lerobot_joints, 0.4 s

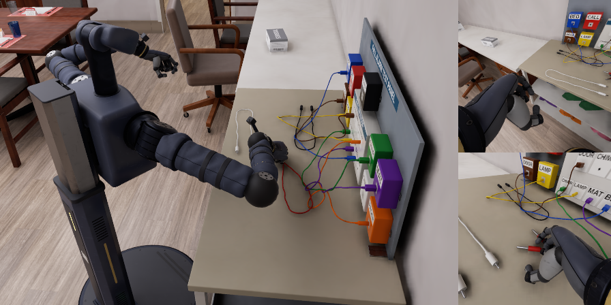R joints 57 68 -76 118 -143 48 -84, 535 -236 8, 16 46 -87, 94 -34 0, 35, tips 16 13 117, 15 83 118, 6 43 74, -10 40 64, -21 39 57. L joints 106 88 -86 132 90 -60 62, 435 251 225, 4 -50 -87, -100 -7 0, 13, tips 17 -27 107, 17 -67 107, 6 -43 74, -10 -40 66, -21 -39 59. Torso joints 593. Base. Camera -424 -1126 941, 53 63 -57, 75 -66 -4
{"right_j1.pos": 57.3, "right_j2.pos": 68.5, "right_j3.pos": -75.6, "right_j4.pos": 118.4, "right_j5.pos": -143.1, "right_j6.pos": 47.5, "right_j7.pos": -84.3, "right_grip.pos": 37, "right_thumb_x.pos": 15.7, "right_thumb_y.pos": 13.1, "right_thumb_z.pos": 116.7, "right_index_x.pos": 15.3, "right_index_y.pos": 83.4, "right_index_z.pos": 117.8, "right_middle_x.pos": 6.4, "right_middle_y.pos": 43.0, "right_middle_z.pos": 74.0, "right_ring_x.pos": -9.9, "right_ring_y.pos": 40.3, "right_ring_z.pos": 64.2, "right_little_x.pos": -21.5, "right_little_y.pos": 39.1, "right_little_z.pos": 57.2, "left_j1.pos": 106.4, "left_j2.pos": 87.5, "left_j3.pos": -86.3, "left_j4.pos": 131.6, "left_j5.pos": 90.4, "left_j6.pos": -60.1, "left_j7.pos": 62.5, "left_grip.pos": 14, "left_thumb_x.pos": 17.0, "left_thumb_y.pos": -26.8, "left_thumb_z.pos": 106.6, "left_index_x.pos": 17.4, "left_index_y.pos": -67.2, "left_index_z.pos": 107.4, "left_middle_x.pos": 5.7, "left_middle_y.pos": -43.0, "left_middle_z.pos": 73.7, "left_ring_x.pos": -9.6, "left_ring_y.pos": -39.9, "left_ring_z.pos": 65.6, "left_little_x.pos": -20.9, "left_little_y.pos": -38.8, "left_little_z.pos": 59.4, "t1.pos": 592.7, "forward.pos": 0.0, "left.pos": 0.0, "turn_left.pos": 0.0}

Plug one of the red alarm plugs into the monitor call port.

{"right_j1.pos": 57.5, "right_j2.pos": 68.7, "right_j3.pos": -75.7, "right_j4.pos": 118.3, "right_j5.pos": -142.1, "right_j6.pos": 47.6, "right_j7.pos": -84.9, "right_grip.pos": 50, "right_thumb_x.pos": 12.7, "right_thumb_y.pos": 6.5, "right_thumb_z.pos": 117.0, "right_index_x.pos": 13.4, "right_index_y.pos": 96.3, "right_index_z.pos": 117.9, "right_middle_x.pos": 6.5, "right_middle_y.pos": 43.3, "right_middle_z.pos": 74.6, "right_ring_x.pos": -9.9, "right_ring_y.pos": 40.3, "right_ring_z.pos": 66.2, "right_little_x.pos": -21.2, "right_little_y.pos": 38.9, "right_little_z.pos": 59.2, "left_j1.pos": 106.4, "left_j2.pos": 87.2, "left_j3.pos": -86.3, "left_j4.pos": 131.5, "left_j5.pos": 90.3, "left_j6.pos": -60.2, "left_j7.pos": 62.6, "left_grip.pos": 14, "left_thumb_x.pos": 16.8, "left_thumb_y.pos": -26.7, "left_thumb_z.pos": 106.6, "left_index_x.pos": 17.4, "left_index_y.pos": -67.3, "left_index_z.pos": 107.5, "left_middle_x.pos": 5.7, "left_middle_y.pos": -43.1, "left_middle_z.pos": 73.8, "left_ring_x.pos": -9.7, "left_ring_y.pos": -39.8, "left_ring_z.pos": 65.6, "left_little_x.pos": -21.3, "left_little_y.pos": -38.1, "left_little_z.pos": 58.7, "t1.pos": 592.2, "forward.pos": 0.1, "left.pos": 0.0, "turn_left.pos": 0.0}
